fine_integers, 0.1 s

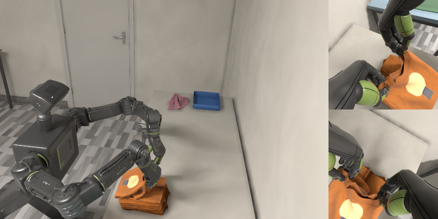R 508 -90 977, -39 25 -88, 92 14 -37, 0, tips 16 48 121, 21 56 124, 4 57 125, -12 53 121, -28 55 109. L 498 19 974, -40 -2 -92, -80 50 34, 0, tips 16 -45 122, 20 -58 125, 4 -55 124, -12 -52 121, -28 -54 110. Base. Camera 671 -1021 1827, -9 88 -47, 99 12 4
50758,-9049,97687,-17926,-19623,1112,0,1564,4803,12053,2146,5586,12438,395,5658,12473,-1225,5276,12141,-2785,5524,10903,49841,1880,97404,13828,-23894,-2587,0,1563,-4487,12208,2022,-5812,12494,431,-5538,12424,-1218,-5190,12140,-2760,-5388,10961,0,0,0

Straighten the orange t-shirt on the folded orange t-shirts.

51459,-8897,97190,-18028,-19417,1302,0,1668,5702,11653,2064,4802,12137,427,5291,12330,-1226,5269,12142,-2778,5519,10904,50489,2220,96905,14425,-23190,-2741,0,1687,-5714,11720,1991,-4773,12096,452,-5173,12255,-1219,-5267,12138,-2755,-5382,10961,2,3,0
